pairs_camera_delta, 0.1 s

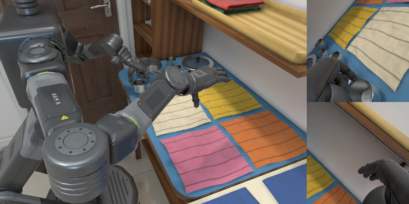R 175 -37 775, 41 48 77, 65 -75 12, 96, tips 15 -12 123, 21 106 124, 4 106 125, -13 107 122, -28 104 102. L -66 -92 1159, 3 79 61, -100 2 2, 33, tips 15 -13 124, 15 -77 125, 6 -44 63, -10 -41 57, -21 -40 52. Base. Camera 1470, -3 -79 -61

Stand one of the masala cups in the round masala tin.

R: position x=+0 y=+0 z=+0 | L: position x=+0 y=-22 z=-6 rotation rx=+0.0 ry=-0.1 rz=+0.1 grip=-15 thumb thumb_x=+0 thumb_y=-16 thumb_z=-2 index index_x=+2 index_y=+16 index_z=-3 middle middle_x=+0 middle_y=-1 middle_z=-1 ring ring_x=+0 ring_y=+0 ring_z=-1 little little_x=+0 little_y=-1 little_z=-1 | base forward=+0 left=+0 turn_left=+0.0
